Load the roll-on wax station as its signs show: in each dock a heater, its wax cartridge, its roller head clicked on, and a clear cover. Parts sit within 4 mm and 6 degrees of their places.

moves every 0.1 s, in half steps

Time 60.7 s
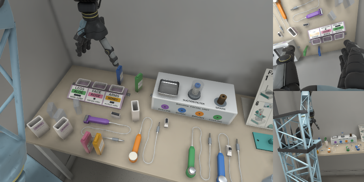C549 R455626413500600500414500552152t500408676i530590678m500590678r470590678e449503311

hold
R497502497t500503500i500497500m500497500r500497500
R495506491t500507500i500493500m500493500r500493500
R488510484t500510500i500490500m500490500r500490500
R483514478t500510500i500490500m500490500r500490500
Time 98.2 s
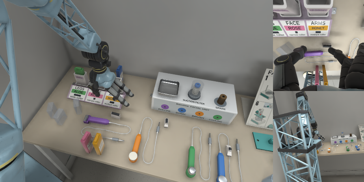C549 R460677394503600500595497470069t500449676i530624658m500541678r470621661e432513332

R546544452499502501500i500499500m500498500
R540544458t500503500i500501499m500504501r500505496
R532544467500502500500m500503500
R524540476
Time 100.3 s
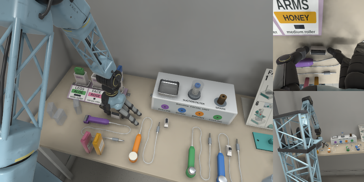C549 R469702385501600500595498470060t500457676i530622659m500540678r470625657e447526346

hold
Rt500501501
R501504499
Ri500503498m500498500
Rt500505500m500494500
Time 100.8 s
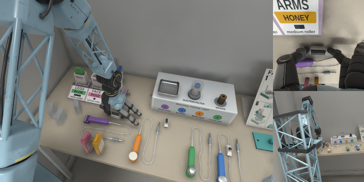C549 R469702385501600500595499470059t500457676i530623659m500540678r470625657e447526346

Rt500508500m500491500
Rt500512500m500495500
Rm500495500
Rt500502500m500499500
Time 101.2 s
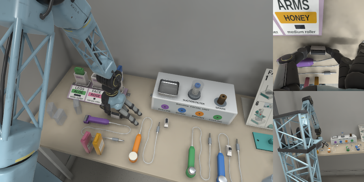C549 R469702385501600500595499470048t500462677i530624657m500534678r470625657e448526346

Rt500504499i500498502m500490498r500498502
Rt500509497i500493506m500482495r500493506
R500504497t500514496m500477493r500493506
Ri500492506m500480493r500492506
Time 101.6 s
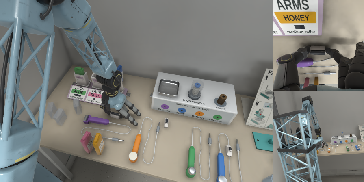C549 R469702385501600500595499470045t500462676i530619662m500531678r470619662e448526346

Rt500515497i500492506m500479494r500492506
Ri500492506r500492506
Ri500492505r500492505
R500496500500500500500i500492505r500492505
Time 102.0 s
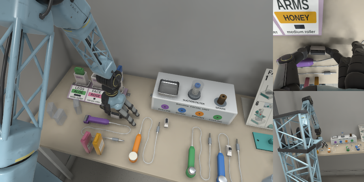C549 R469702385501600500595499470045t500462676i530609669m500531678r470609669e447526346

R500480500499500499500i500492505r500492505
R497458503i500492505r500492505
R481432518i500492505r500492505
R466414537
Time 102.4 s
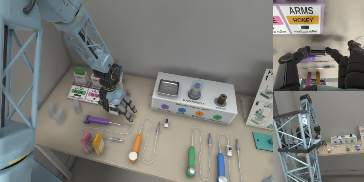C549 R467692387502600500595498470045t500463676i530600674m500531678r470600674e443521341

R448410556500498500500
R435418568
R429428576499496499500r500500499
R424434580
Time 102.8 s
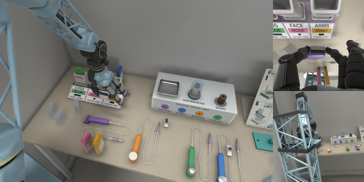C549 R454675401502600499596498471045t500463676i530598676m500531678r470598675e430515335

R422440583500496500500
R419444586i500501499r500497501
R419450586500496500500
R417452587
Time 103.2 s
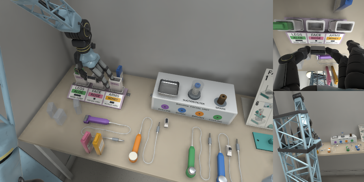C549 R437664418503600499596497473045t500463676i530598675m500531678r470596676e421516335

R417456587501496501500i500498501
R417462587
R422476580
R432494571500498500500
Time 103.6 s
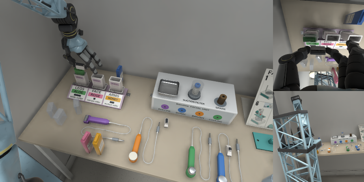C549 R421657436502600499597497475045t500463676i530596676m500531678r470595676e413521341

R453514549
R475528529
R490522512
R497508503501500501500
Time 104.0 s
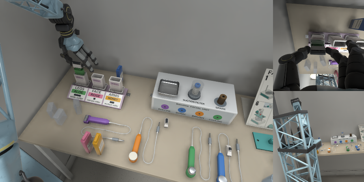C549 R416661441503600499597497476045t500463676i530596676m500531678r470595676e410526347

hold
R501500499
hold
R500508500
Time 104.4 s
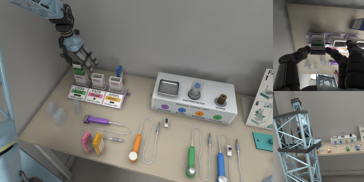C549 R416661441502600500597498476045t500463676i530596676m500531678r470595676e410526347

R500512497501500499500
R500516497
R499512499
R500512500
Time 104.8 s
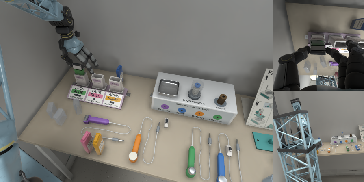C549 R416664441503600500597497476045t500463676i530596676m500531678r470595676e409527347

R500516500
R500516500
R499516499
hold
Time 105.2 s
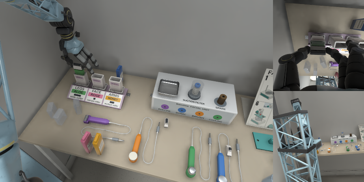C549 R416665441503600501597497475045t500463676i530596676m500531678r470595676e409527348

hold
R500514497t500522494i500501499m500467488r500502499
R500516497t500530490m500456480
R500518497t500531489i500500499m500455479r500501500
R500520497i500499500r500499500
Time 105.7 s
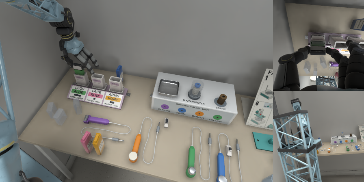C549 R416665441503600501597498475043t500464675i530596675m500531677r470597675e409528348

R500524497i500498501r500498501
R500530497
R500532497
R500526497
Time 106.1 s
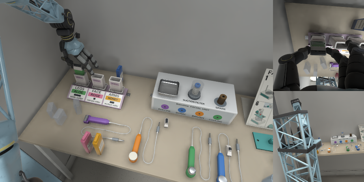C549 R415666441503600501597498475043t500465675i530595676m500531677r470595676e409528348

hold
hold
R500518497
R500510497t500522494m500464487
R501506499t500508498m500487497
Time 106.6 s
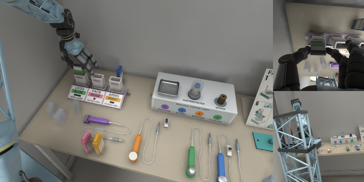C549 R415666441503600501597497475044t500464675i530595676m500532677r470595676e409528348

R501502499t500499500m500499500
R501500499m500501500
hold
Rt500500499
Rt500498500m500502500
Rt500494500i500510495m500507500r500510495
Rt500496501i500516491m500505500r500516491
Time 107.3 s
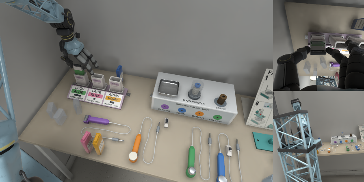C549 R416666441503600500597497475052t500460675i530596676m500536677r470596676e409528348

R500482500t500494501i500517490m500506500r500519489
R500460497t500493501i500516490m500506501r500517489
R505438485i500513491m500506501r500512491
R513430467500498500500t500497500i500511492r500510493
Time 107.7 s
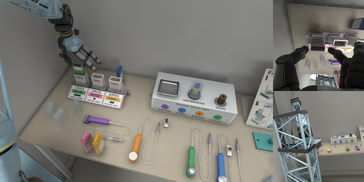C549 R416659440503600500597497476066t500454676i530617663m500543678r470617663e410524345

R524430437500484500500t500499500m500502500r500507495
R535434411497464500500i500504496
R543440393497450500500i500502498
R543446387499446501500i500503497
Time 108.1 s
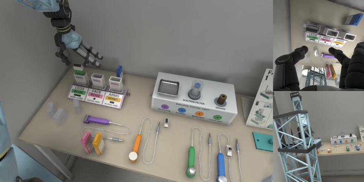C549 R422646424503600501600497497069t500453676i530621660m500545678r470623659e416511328

R545452383499444501500i500505496r500502498
R546454382497444500500
R545458383497444500500i500503497
R545460383497444500500r500503497
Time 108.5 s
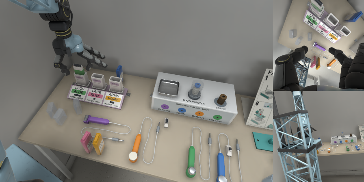C549 R431636400502600502593497536069t500453676i530625657m500545678r470622659e424499305

R545462380497442500500
R546462379497442500500
R546464382497442500500
R546464382497442500500
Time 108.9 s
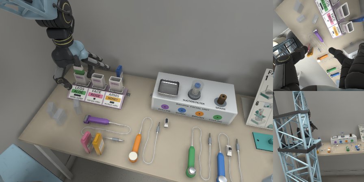C549 R440629375501600503571497570069t500453676i530625657m500545678r470622659e429493280

R547468380497442500500
R546470379497444500500
R545478383497446500500
R543486393497450500500
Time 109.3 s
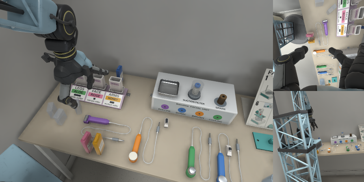C549 R449623351500600503538497592069t500453676i530625657m500545678r470622659e429492253

R533500418497468500500
R522512444
R512514472497498497500
R505506490
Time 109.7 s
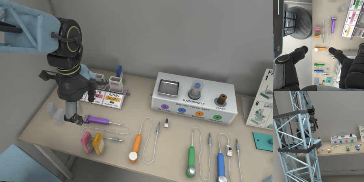C549 R454624338500600503524497597069t500453676i530625657m500545678r470622659e429493242

hold
hold
hold
R500506500
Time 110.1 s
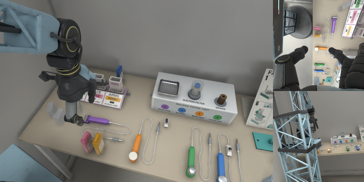C549 R454624338501600502524498597069t500453676i530625657m500545678r470622659e429493242

R500516500e503514500
R500528500e504530499
R501538499e503542497
R500546500e500542503
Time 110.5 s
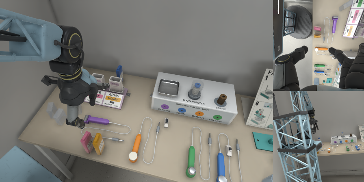C549 R454629338501600502524498597069t500453676i530625657m500545678r470622659e429498242

R500554500e500542508
R500552500e500542506
R500546500e501544501
R500542500e500544497
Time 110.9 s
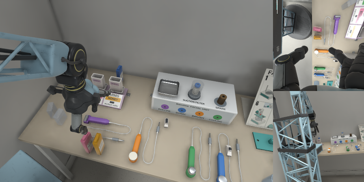C549 R454640338501600502524498597069t500453676i530625657m500545678r470622659e429507243

R500542500e499544499
R500540500e499544499
R500542500e501544499
R500542500e501544499
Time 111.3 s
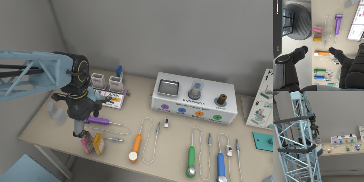C549 R454648338501600502524498597069t500453676i530625657m500545678r470622659e429516243

R500544500e500544500
R500542500e499544499
R500544500e500544500
R500542500e499544499
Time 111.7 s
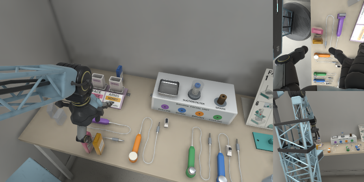C549 R454657338501600502524498597069t500453676i530625657m500545678r470622659e429525243

R500544500e500544500
R500542500e501544499
R501538499e500544494
R501526499e499542490
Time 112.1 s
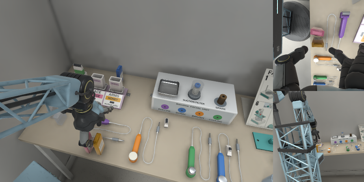C549 R454666338501600502524498597069t500453676i530625657m500545678r470622659e429534243

R500514500e499526493
hold
hold
hold
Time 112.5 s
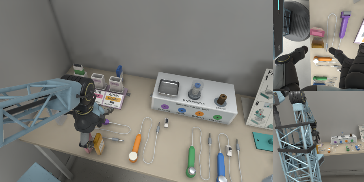C549 R454668338501600502524498597069t500453676i530625657m500545678r470622659e429537242

hold
R500510500
R500520500500498500500t500502500m500498500r500502498
R500532500t500503500i500499501m500495499
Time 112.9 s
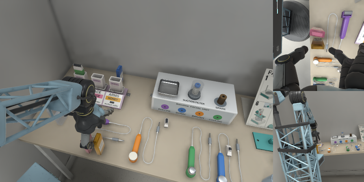C549 R454670338501600502523498597068t500453676i530625657m500544678r470622660e429537243

R500538500t500501500m500499500
R500538500m500499500r500503497
R501534499t500504500i500498502m500494500r500502498
R501524499501500501500t500501500i500501500m500499500r500504497
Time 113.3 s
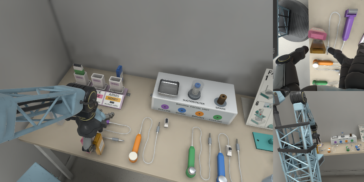C549 R454678338501600502523498597062t500455676i530624658m500540678r470620661e430536250

R500514500t500505500m500496500
R500506500t500507500m500495500
Rt500510500m500495500
Rt500505500m500495500
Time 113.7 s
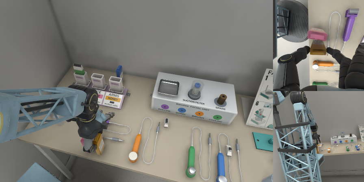C549 R454679338500600502523498597051t500462676i530624658m500536678r470624657e430536251

Rt500505500m500495500
Rt500502499m500495499
Rt500508498i500497502m500488497r500494505
R500498500t500513497i500493506m500481495r500493506
R500476503t500514497i500491508m500480494r500493506
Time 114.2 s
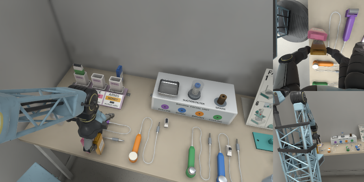C549 R454679338500600502523498597046t500464676i530617664m500534678r470619661e430536251

R501452513500496500500t500515497i500492506m500479494r500492506
R505432544500486500500i500494504r500492506
R512426578500474500500i500494504r500492506
R516434603500458500500i500494504r500492505
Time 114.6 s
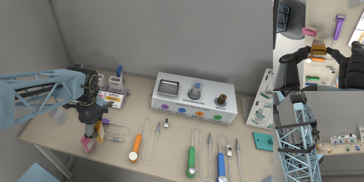C549 R456665349500600503510497599046t500464676i530609669m500534678r470611668e430536250

R517446607500448500500i500493504r500492505
R518456611500440500500r500493504
R518460617500434500500i500496502r500493504
R518462620500432500500i500496502r500494503
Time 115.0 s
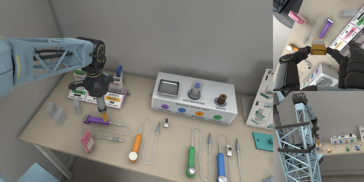C549 R459656372499600502467498594046t500464676i530603673m500534678r470602673e431535269

R518464622500432500500i500495502r500495502
R518468622503432500500
R520470623503434500500i500496502r500496502
R519472621503434500500i500496502r500496502
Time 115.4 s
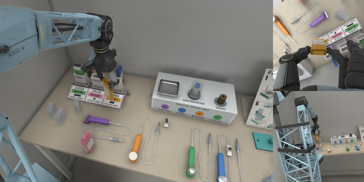C549 R463649397498600501427498568046t500464676i530598675m500534678r470597675e431539291

R518474622503432500500e521530600
R518480620501434499500
R519488615501438499500
R513502594503456500500
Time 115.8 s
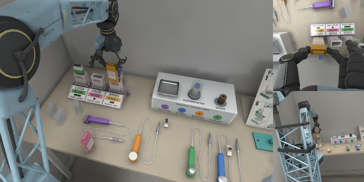C549 R467645422498600500404498529046t500464676i530595676m500534678r470595677e436546312

R511516566503480500500
R506516533
R501508513
R500500500
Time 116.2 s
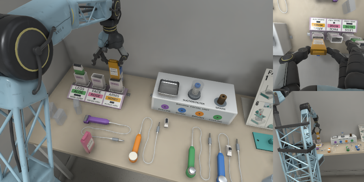C549 R468648428498600500403498525046t500464676i530595676m500534678r470595677e438550320

hold
R501500499500500500500
hold
hold
R499502496
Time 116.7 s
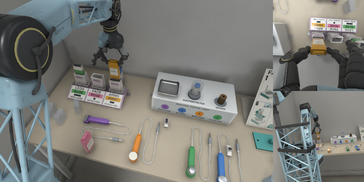C549 R468648428498600500403498525046t500464676i530595676m500534678r470595677e438550320

R499506496
R499510496
R499510499
R499512499
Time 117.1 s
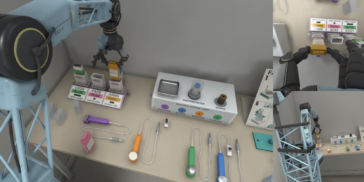C549 R468650427498600500403498525046t500464676i530595676m500534678r470595677e438550320

R500516500
R501528499
R501538499
R500552497
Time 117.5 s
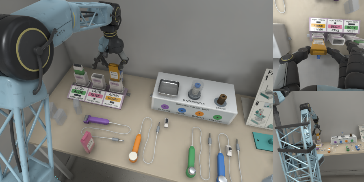C549 R468655427498600501403498525046t500464676i530595676m500534678r470595677e438551321

R500562500
R500566500
R500560500
R500550500
